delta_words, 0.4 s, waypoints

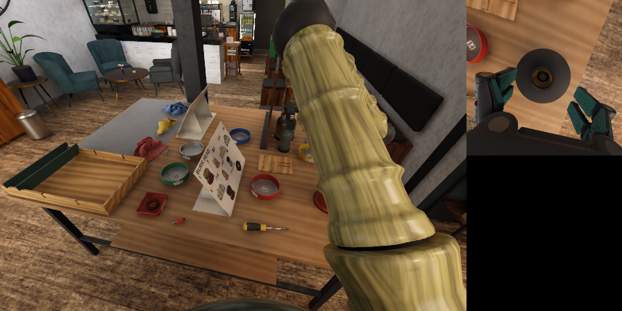R 489 594 591, -2 99 16, 98 5 -18, 100. Base. Head -16 40. Camera 817, 0 64 77, 100 0 0

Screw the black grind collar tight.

R right 17 up 44 near 34 tipaway 17 ccw 17 tipright 3 B500500500 E500500
